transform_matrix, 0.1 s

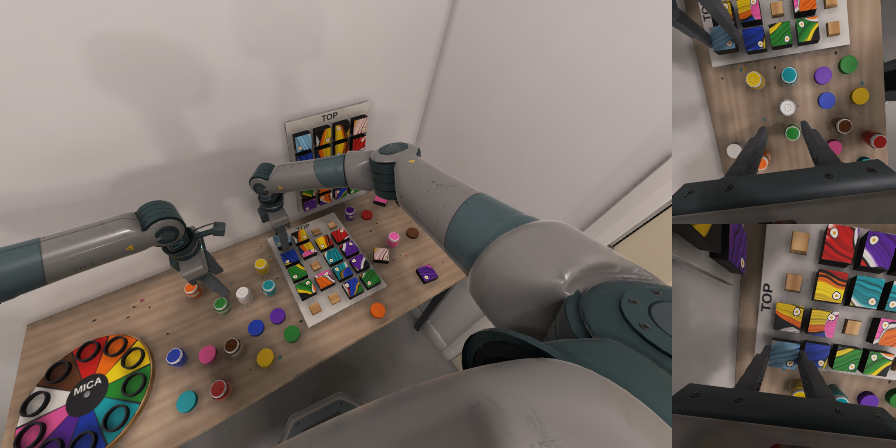R 683 -65 876, 0 0 -100, -100 -10 0, 49. L 558 129 944, 1 -10 -99, -100 -10 0, 62. Base. Camera 129 -29 1585, 59 -25 -77, -39 -92 0
right matrix: 0.099 -0.995 -0.001 0.683 -0.995 -0.099 -0.001 -0.065 0.001 0.001 -1.000 0.876; gripper: 0.049
left matrix: 0.095 -0.995 0.012 0.558 -0.990 -0.096 -0.102 0.129 0.103 -0.002 -0.995 0.944; gripper: 0.062
base: 0.000 0.000 0.000

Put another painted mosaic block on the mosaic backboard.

right matrix: 0.099 -0.995 -0.001 0.683 -0.995 -0.099 -0.001 -0.065 0.001 0.001 -1.000 0.867; gripper: 0.039
left matrix: 0.095 -0.995 0.012 0.558 -0.990 -0.096 -0.102 0.129 0.102 -0.002 -0.995 0.944
